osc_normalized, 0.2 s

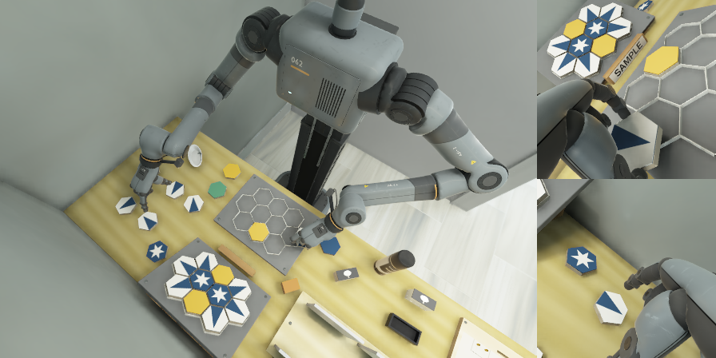R 583 -298 1029, 0 0 -100, 100 1 0, 71, tips 17 -13 122, 29 105 123, 6 44 75, -13 40 67. L 375 200 965, 4 -3 -100, -90 42 -5, 40, tips 16 -9 118, 27 -86 119, 6 -45 64, -14 -43 56. Base. Camera 649 210 1845, -39 -26 -89, -60 80 3

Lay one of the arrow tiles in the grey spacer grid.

[0.000, 0.000, 0.000, 0.000, 0.000, 0.000, -0.47, 0.000, 0.000, 0.000, 0.000, 0.000, 0.000, 0.000, 0.000, 0.000, 0.000, 0.000, 0.000, -0.071, -0.109, 0.002, -0.005, -0.005, -0.355, 0.48, 0.000, 0.000, 0.000, 0.000, 0.000, 0.000, 0.000, 0.000, 0.000, 0.000, 0.000, 0.000, 0.000, 0.000, 0.000]
